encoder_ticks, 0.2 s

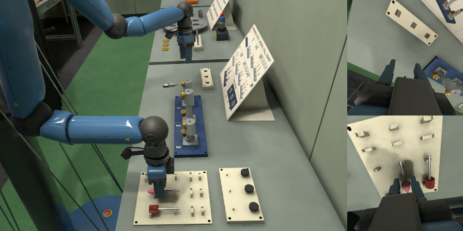R joints 20 -15 106 0 -91 -5, 326 -306 36, 0 0 -100, -26 -97 0, 32. L joints 15 31 66 0 -98 -8, 601 356 142, 0 0 -100, 13 -99 0, 52. Torso joints 837. Base. Camera 257 -886 707, 17 80 -57, 97 -24 -5
2279,1882,3251,2048,1010,1990,32,2221,2403,2804,2051,937,1960,52,837,0,0,2048

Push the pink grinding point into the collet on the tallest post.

2278,1882,3242,2048,1018,1990,32,2221,2403,2804,2051,937,1960,52,837,0,0,2048
